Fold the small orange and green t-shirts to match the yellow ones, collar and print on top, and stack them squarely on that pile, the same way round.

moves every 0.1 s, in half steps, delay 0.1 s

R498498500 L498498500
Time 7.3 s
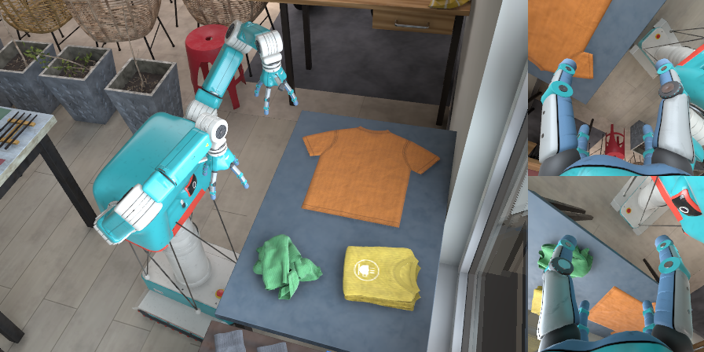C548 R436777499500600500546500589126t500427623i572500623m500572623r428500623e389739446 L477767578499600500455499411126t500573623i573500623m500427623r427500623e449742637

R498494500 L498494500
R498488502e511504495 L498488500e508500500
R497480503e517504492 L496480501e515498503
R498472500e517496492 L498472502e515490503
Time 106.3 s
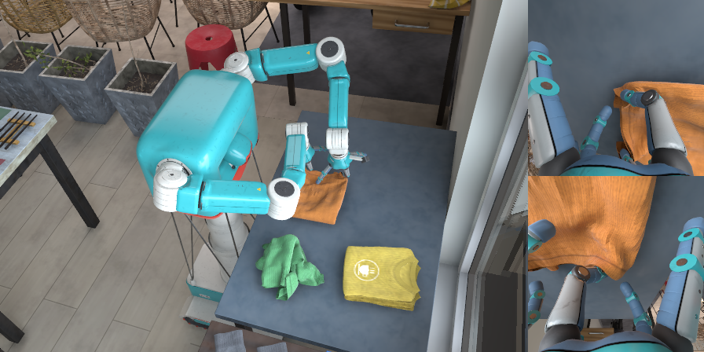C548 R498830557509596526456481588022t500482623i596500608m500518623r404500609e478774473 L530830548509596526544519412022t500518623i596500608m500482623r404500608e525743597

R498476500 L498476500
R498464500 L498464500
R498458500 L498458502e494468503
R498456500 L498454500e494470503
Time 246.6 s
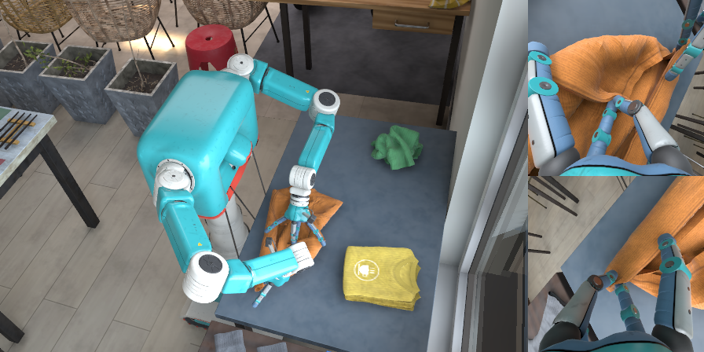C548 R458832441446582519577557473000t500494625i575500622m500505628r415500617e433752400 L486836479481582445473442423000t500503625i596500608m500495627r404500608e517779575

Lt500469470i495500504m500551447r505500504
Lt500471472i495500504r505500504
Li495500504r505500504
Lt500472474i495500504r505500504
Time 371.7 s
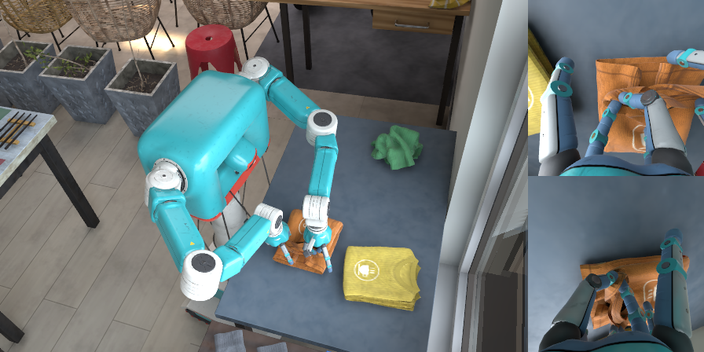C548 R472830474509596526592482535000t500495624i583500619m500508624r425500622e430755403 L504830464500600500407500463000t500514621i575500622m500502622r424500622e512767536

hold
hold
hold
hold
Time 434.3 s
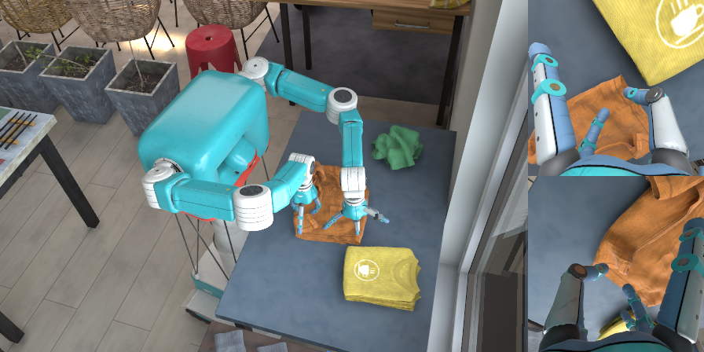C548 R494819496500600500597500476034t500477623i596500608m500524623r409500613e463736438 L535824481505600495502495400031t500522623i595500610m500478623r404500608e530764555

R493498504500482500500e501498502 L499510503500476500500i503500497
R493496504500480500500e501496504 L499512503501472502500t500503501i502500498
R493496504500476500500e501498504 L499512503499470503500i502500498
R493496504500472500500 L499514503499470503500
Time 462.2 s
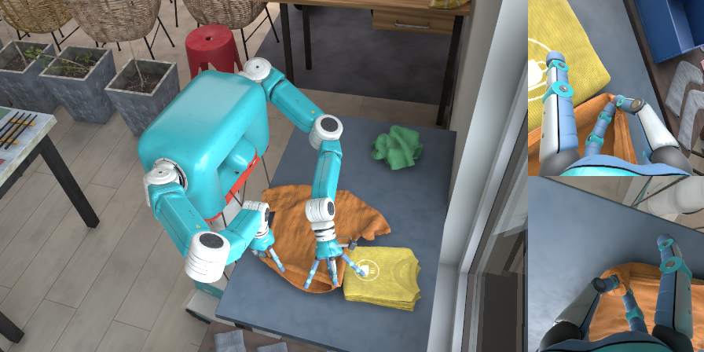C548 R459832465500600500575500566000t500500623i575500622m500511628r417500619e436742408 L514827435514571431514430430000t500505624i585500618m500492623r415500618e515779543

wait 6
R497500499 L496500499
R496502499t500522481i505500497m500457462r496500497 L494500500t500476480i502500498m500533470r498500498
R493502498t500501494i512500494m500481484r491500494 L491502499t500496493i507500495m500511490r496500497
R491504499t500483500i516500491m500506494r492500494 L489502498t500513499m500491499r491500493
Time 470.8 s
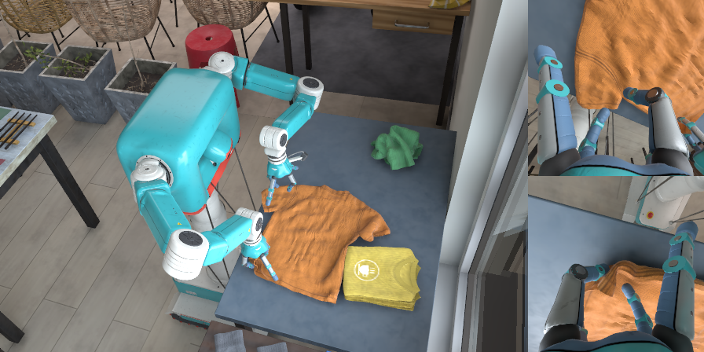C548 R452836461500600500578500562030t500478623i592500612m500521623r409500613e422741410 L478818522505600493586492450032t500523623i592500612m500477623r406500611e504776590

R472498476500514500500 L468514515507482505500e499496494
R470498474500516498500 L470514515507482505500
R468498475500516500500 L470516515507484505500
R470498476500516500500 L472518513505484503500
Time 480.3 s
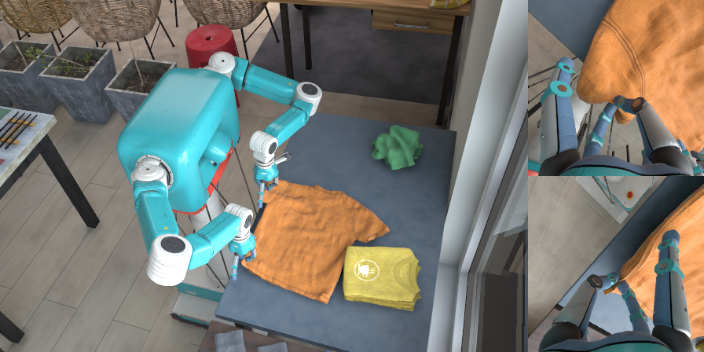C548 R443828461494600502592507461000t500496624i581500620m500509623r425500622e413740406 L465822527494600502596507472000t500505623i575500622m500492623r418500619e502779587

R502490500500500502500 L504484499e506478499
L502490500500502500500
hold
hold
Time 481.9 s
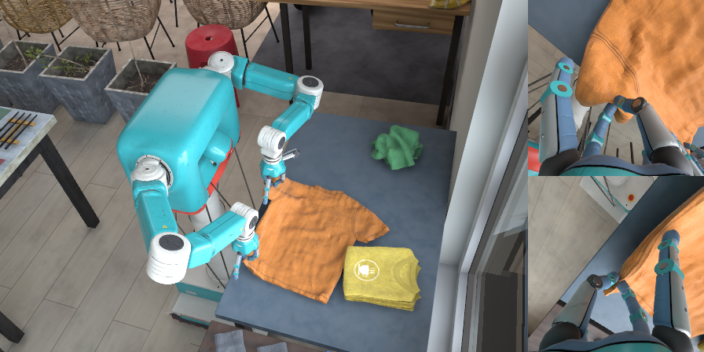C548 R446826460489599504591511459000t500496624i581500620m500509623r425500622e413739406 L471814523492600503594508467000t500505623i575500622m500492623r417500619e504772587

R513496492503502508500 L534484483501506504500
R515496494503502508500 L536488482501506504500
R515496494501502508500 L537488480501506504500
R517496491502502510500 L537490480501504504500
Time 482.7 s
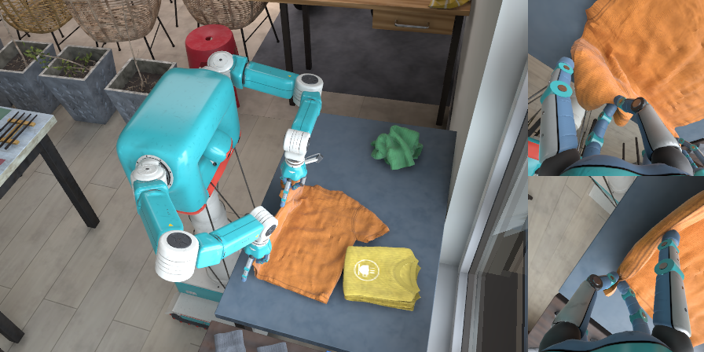C548 R453825456477597508587524458000t500496624i581500620m500509623r425500622e418739408 L488811515486599505590515460000t500505623i575500622m500492623r417500619e504767583

R517504493504500512500e524508510 L536512482503504506500
R517504493504498512500e524508510 L536516482503504506500
R517506491504500512500e522512509 L534518485501502506500
R515508492504500512500e522510511 L532520485501502506500
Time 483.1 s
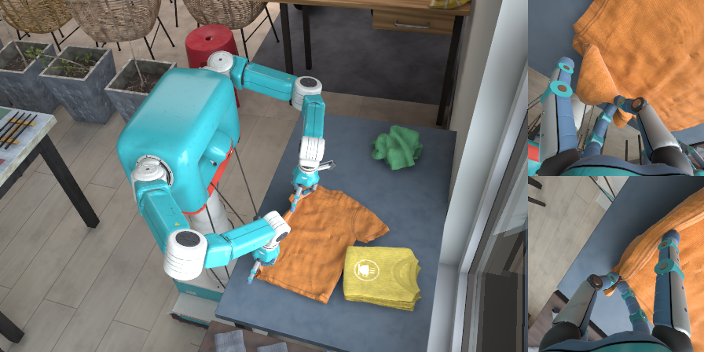C548 R457826454469594511585533458000t500496624i581500620m500509623r425500622e422741410 L496814512481598507588520458000t500505623i575500622m500492623r417500619e503767580

R515508494504500512500e522512511 L528524485501502506500
R515506494504500512500 L526524486503500508500
R513508494504500512500 L522524486503500508500
R510510496504500510500 L519528489501500506500
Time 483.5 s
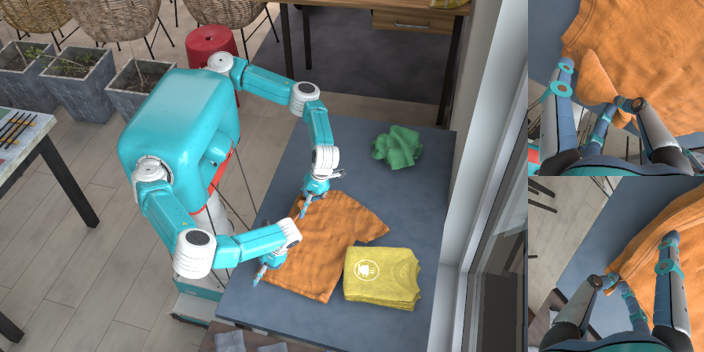C548 R460828453460591514581542459000t500496624i581500620m500509623r425500622e427744412 L502819508475597509587526458000t500505623i575500622m500492623r417500619e500769575

R508508497504500510500 L515526492501500504500
R506506497501500508500 L511522494503500504500
R504504497501500506500 L507516495
R502502498 L506510497500500502500
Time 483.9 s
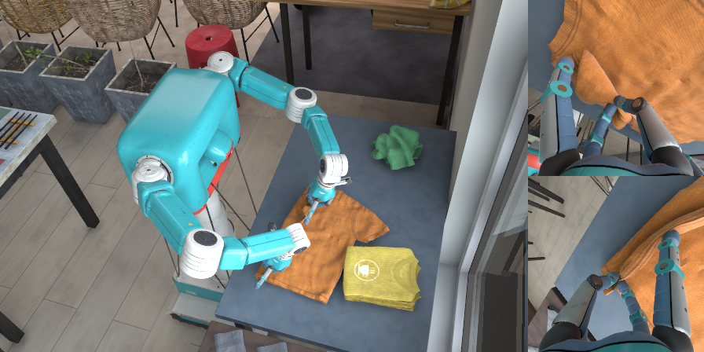C548 R462831452454588516578548460000t500496624i581500620m500509623r425500622e430747414 L505825507472595510586530458000t500505623i575500622m500492623r417500619e497771570

R502500500500500502500
hold
hold
hold
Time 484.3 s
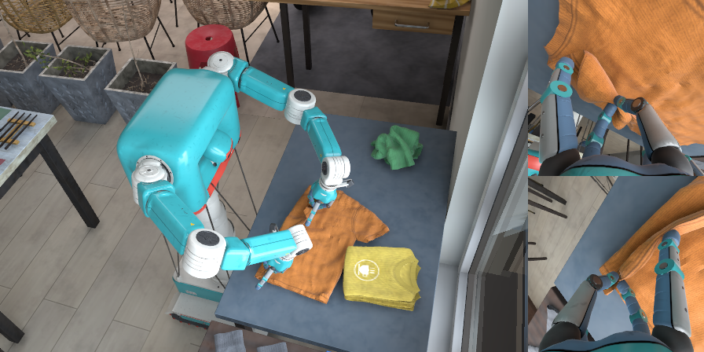C548 R462831452453587516577549460000t500496624i581500620m500509623r425500622e432748415 L506826506471595510585531458000t500505623i575500622m500492624r417500619e496771569

hold
R496500501 L496502503
R494502503 L494506503
R492504503502500502500 L491508506
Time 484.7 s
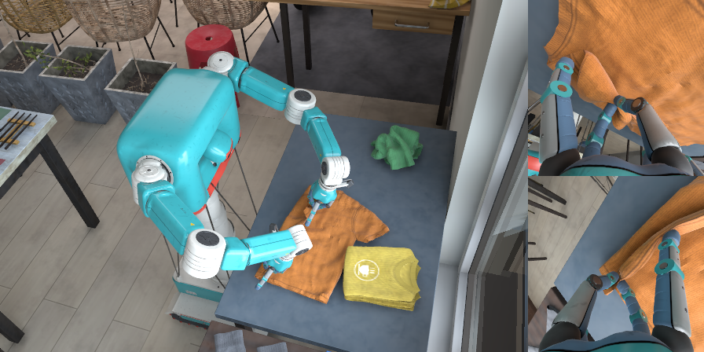C548 R462831452453587516577549460000t500496624i581500620m500509623r425500622e432748415 L505827507471595510585530458000t500505623i575500622m500492624r417500619e496771569

R490504504 L489510506
R491506506500500502500 L489512506
R491506506500500502500 L489512506
R491506506501500504500 L489512506
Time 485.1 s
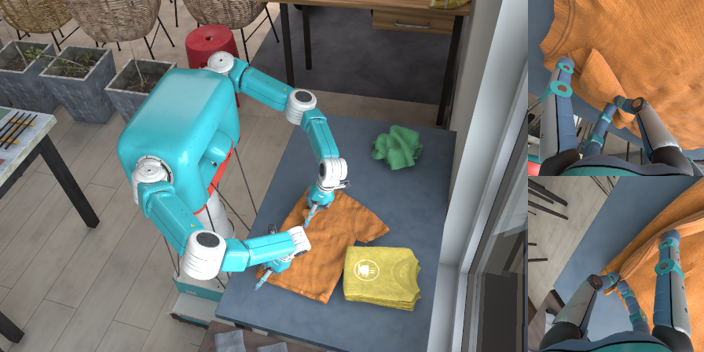C548 R460833453452586517577551461000t500496624i581500620m500509623r425500622e431750414 L503830508471595510585530458000t500505623i575500622m500492624r417500619e497773570

R490504504 L489512506
R492504503500500502500 L490510504498500502500
R492502503 L492506503
L496500503500500500500
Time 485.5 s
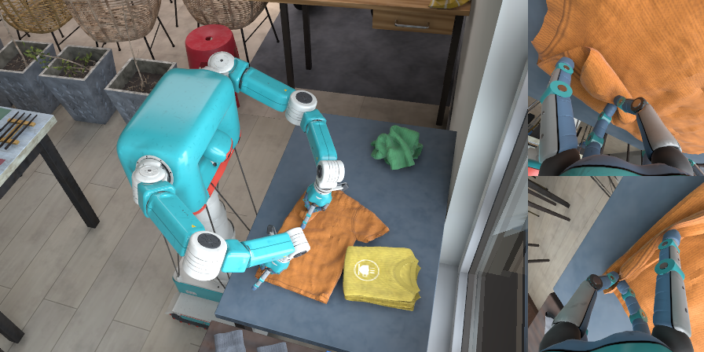C548 R459835453450585517576552461000t500496624i581500620m500509623r425500622e432751414 L501833508470595510585531458000t500505623i575500622m500492624r417500619e497776572

L498498502
hold
hold
R502498500 L502498498
R506498497 L505496495
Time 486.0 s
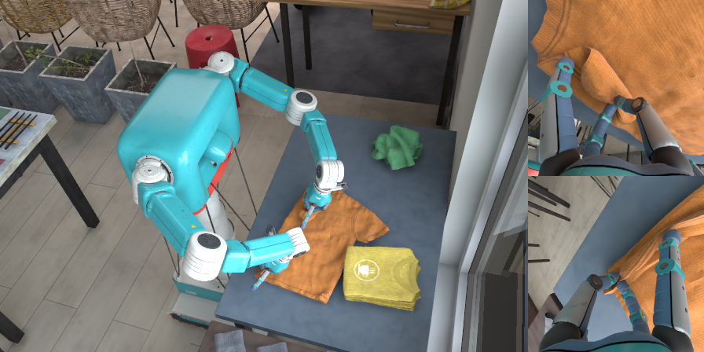C548 R459835453450585518576552461000t500496624i581500620m500509623r425500622e432751414 L501833509471595510585531458000t500505623i575500622m500492624r417500619e497776572

R510496496 L509496494
R510496496 L511496494
R512496496 L513496494
R511496494 L513494492
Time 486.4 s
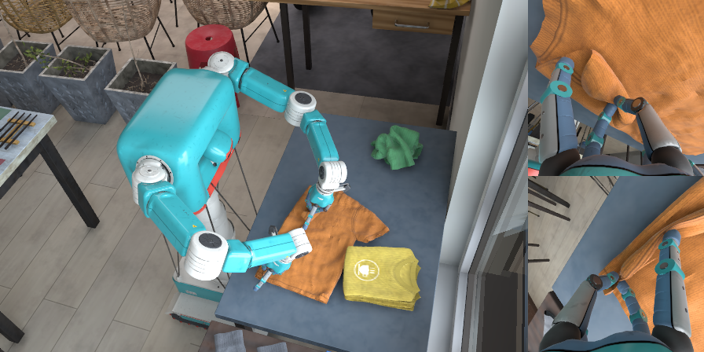C548 R461834453450585517576552461000t500496624i581500620m500509623r425500622e432751415 L503833508470595510585531458000t500505623i575500622m500492624r417500619e496775570

R509498494 L511494494
R506498497 L507496495500502498500
L504498497
R500496500
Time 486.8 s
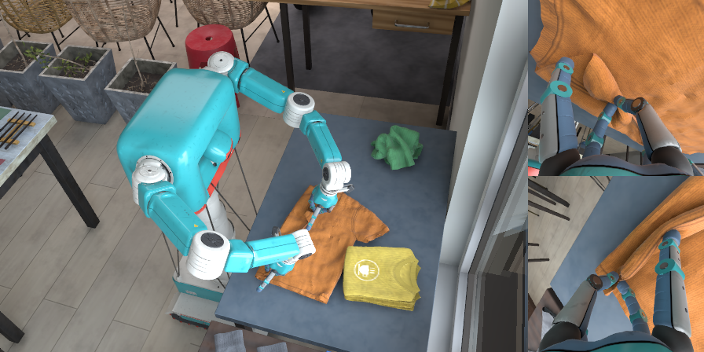C548 R463835451450585518576552461000t500496624i581500620m500509623r425500622e433752416 L506833506471595510585531458000t500505623i575500622m500492624r417500619e495774567

hold
hold
Rt500530472m500460460 Lt500470473m500540458r498500498
R498496500497500496500t500521481m500469473r494500497 L496496503500500498500t500480483i505500497m500530473r496500497
R496496501497500492500t500500494i509500494m500491492r488500494 L494496503497500494500t500503496i514500492m500504493r493500495
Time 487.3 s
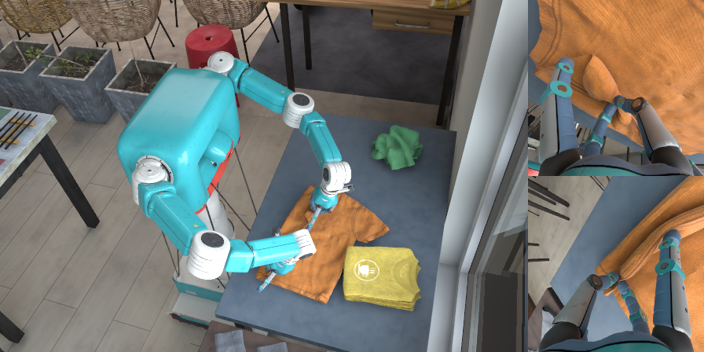C548 R463834451450585517576552461000t500496624i582500620m500509623r425500622e433752416 L506833506471595510585530457000t500505623i576500622m500492623r417500619e495774567

R496496501496500490500t500485499i514500490m500511500r484500491 L492496503497500492500t500520500i514500491m500483499r487500490
R496496501496500490500t500483501m500515502r487500491 L492498503496498490500t500523501i511500493m500478501
R496496503496500490500t500483502i507500494m500518504r491500493 L494498503496498490500t500520502i510500492m500477503
R498496502496500488500t500493501i505500495m500509502 L493498505497500492500t500508500i507500495m500489501r494500495
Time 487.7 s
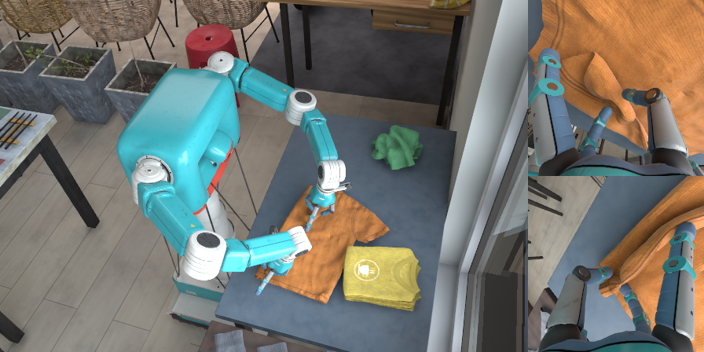C548 R463834451456589515579546460022t500481623i592500612m500517622r409500613e432750414 L505833507477597508587524457032t500524623i590500614m500479622r409500613e497774571

R496494501496500488500t500499500i503500497m500503501r494500495 L493498505497500492500t500501500i505500496r494500495
R496494501496500488500t500502500 L492498503496500490500r497500497
R496496501496500490500m500499500r497500497 L494496503496500490500r498500498
R496496501496500490500r498500498 L494496503497500492500i502500498
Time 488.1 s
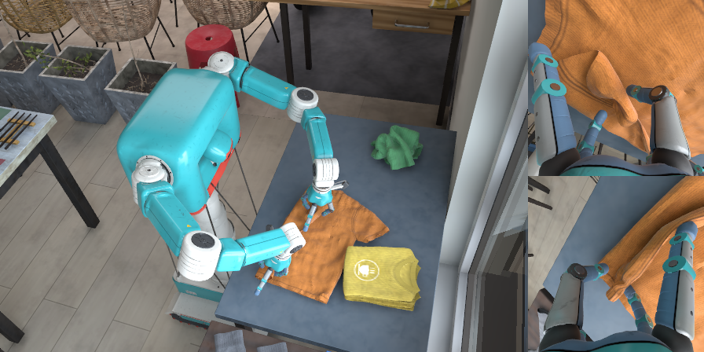C548 R463834452464592512583538459032t500478623i592500612m500523624r404500609e429748413 L504833507484599506588517457043t500528623i594500610m500472623r405500610e499774574

R496496501496500490500 L494498503497500492500r497500497
R498496500497500492500r499500499e496488499 L494498503497500492500m500500501
R498496500497500492500
R504498499499500492500 L502498500499500496500
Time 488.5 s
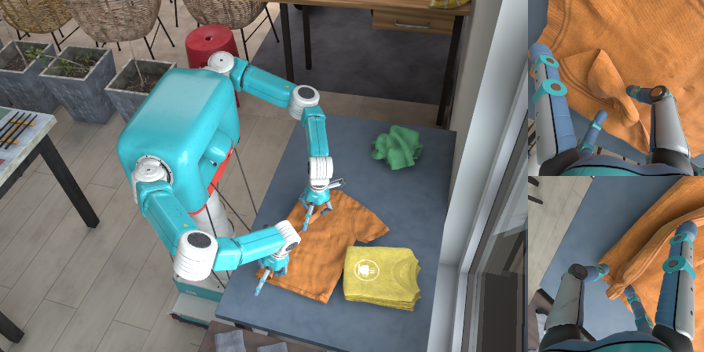C548 R462834451470595510585532458030t500478623i592500612m500522623r404500608e427746412 L504833508489599503589511456043t500528623i595500610m500472623r406500610e500774577

R507502495496500488500 L506500497499500496500
R515504492493500483500 L511500494499500494500
R521504491492500477500 L515502494497500494500
R524502488492500473500 L521502493497500492500
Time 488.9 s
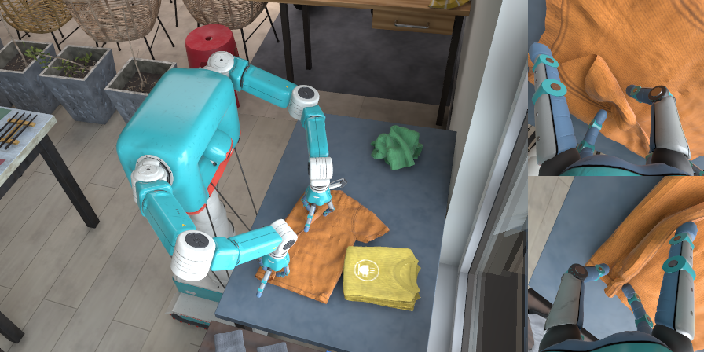C548 R465835450479598507588521457030t500478623i592500612m500522623r404500608e426745411 L506833507492600503590508456042t500528623i595500610m500472624r406500610e500774576

R528500485492500475500 L527502490496500490500
R532496485493500481500 L528500487496500490500
R534494483496500486500 L531500489497500492500
R532492485496500490500 L532500487
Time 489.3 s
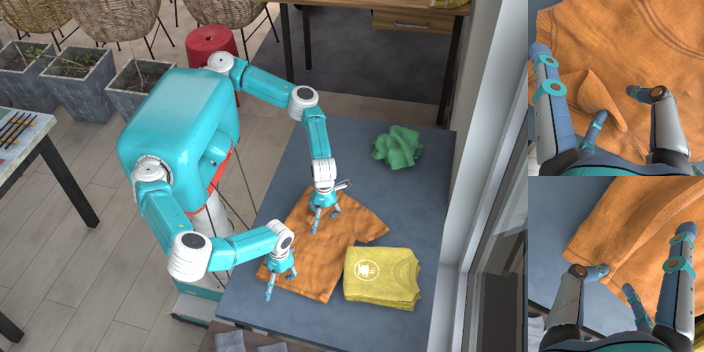C548 R472835447496600501590504456030t500478623i592500612m500522623r404500608e424744410 L512834505499600501590502456042t500528623i595500610m500472624r406500610e499773575

R526490486497498494500 L534498485
R522482488499498496500 L534496485
R521476491500498498500 L534496485
R519470489500498500500e505486505 L530496485500500498500
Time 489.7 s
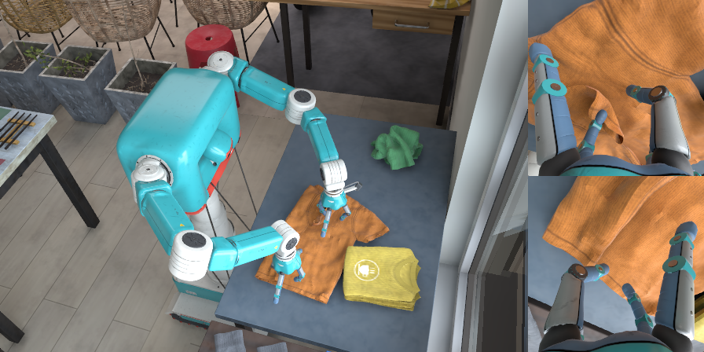C548 R478833444500600500590500457030t500478623i592500612m500522623r404500608e425744411 L520834501499600500590501456042t500528623i595500610m500472624r406500610e497772570

R517464491500496500500e503480506 L524496488
R513460492 L517494493
R509462494500498500500 L510490496
R506468497 L506482497
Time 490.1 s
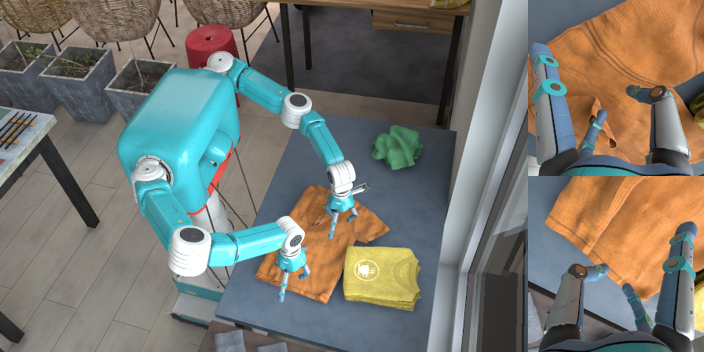C548 R482826442500600500591500459030t500478623i592500612m500522623r404500608e425740412 L525834499499600500590500456042t500528623i595500610m500472624r406500610e493771564

R502476498 L504474499
R500486498 L504466499
L504462501
L502462502
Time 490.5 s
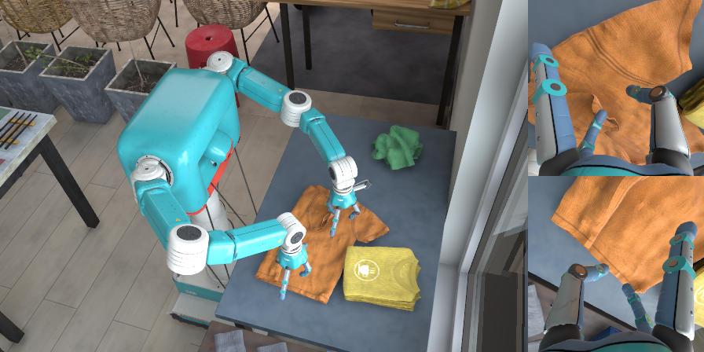C548 R483822441499600500591501459030t500478623i592500612m500522623r404500608e424738412 L526829499500600500590500456042t500528623i595500610m500472624r406500610e493768563

L500466502
L498472502
L498480502
L498488502
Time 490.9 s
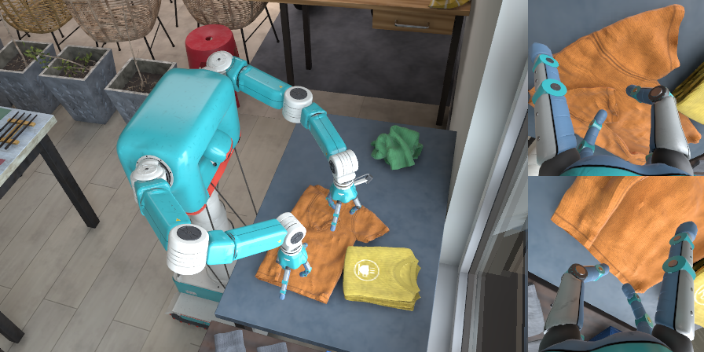C548 R483822441499600500591501459030t500478623i592500612m500522623r404500608e424738412 L526822499500600500590500456042t500528623i595500610m500472624r406500610e494765564

hold
hold
hold
B504500495
B516500482
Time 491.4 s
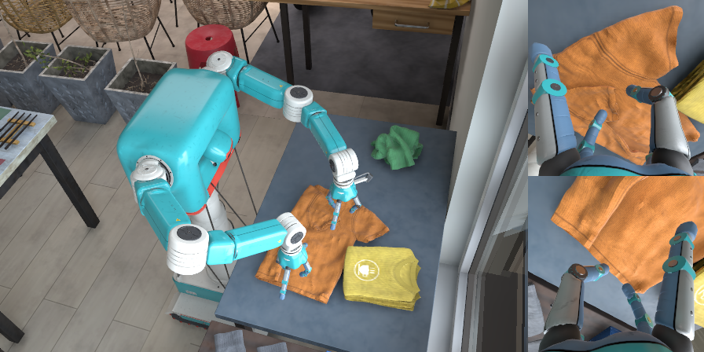C548 R483822441499600500591501459030t500478623i592500612m500522623r404500608e424738412 L526822499500600500590500456042t500528623i595500610m500472624r406500610e495764564

L502498498 B531499463
L503500493 B541498449
R501502496 B543497446
B537496458
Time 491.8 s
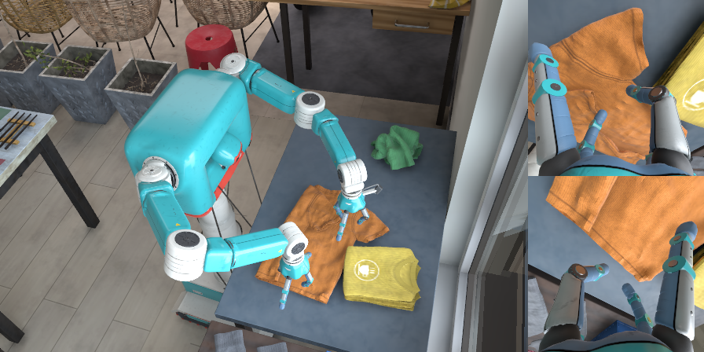C548 R483822430499600500587500451030t500478623i592500612m500522623r404500608e423738406 L532822484500600500585500448042t500528623i595500610m500472624r406500610e506764551

B523494485
R499494504 L498496505
hold
hold
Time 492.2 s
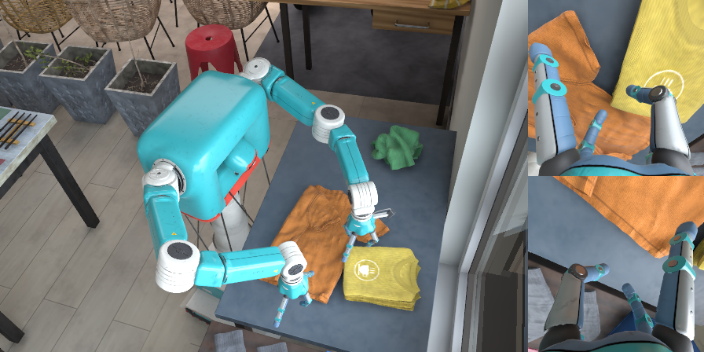C548 R483822420499600501582501443030t500478623i592500612m500522623r404500608e420738402 L537822469499600500581501441042t500528623i595500610m500472624r406500610e517764539

hold
R499500498
hold
hold
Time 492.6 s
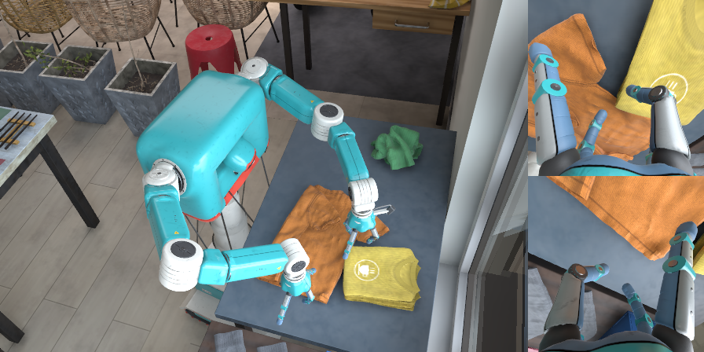C548 R484822421499600500583501444030t500478623i592500612m500522623r404500608e421738402 L537822470500600500581500441042t500528623i595500610m500472624r406500610e517764539

hold
hold
hold
R504496505t500501500i504500496m500499500 L503496508500504500500t500495500i501500499m500506500r498500498 B500500500
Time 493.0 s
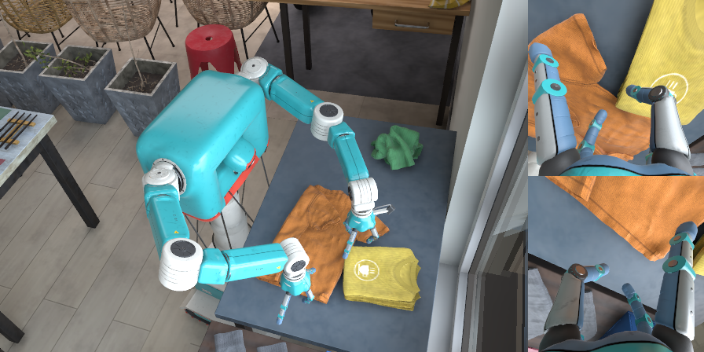C548 R484822421499600500583501444030t500478623i592500612m500522623r404500608e421738402 L537822470500600500581500441042t500528623i595500610m500472624r406500610e516764539

R514498510500498500500 L508496516500508500500
R523498518500496500500 L514498529499512498500t500495500
R531498521500494500500 L520500535499516498500t500493498i501500499m500511496r499500499
R534498520 L521500537499520498500t500499500i502500498m500502499r498500498
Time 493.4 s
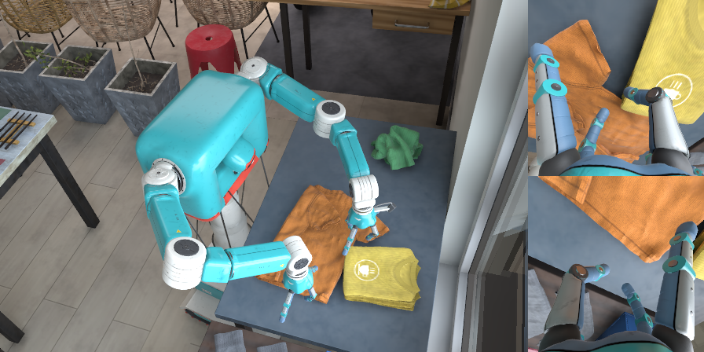C548 R486822423499600500584501445029t500479623i592500612m500521623r404500608e424739403 L538822474500600500578500437033t500523623i594500610m500477624r406500611e520764543

R532498521499494498500 L519498536499522498500i503500497r497500497
R530498519499494498500 L517498532499522498500
R530500519500494500500 L519502530501522497500m500498501
R529500518500494500500 L518504528501520497500
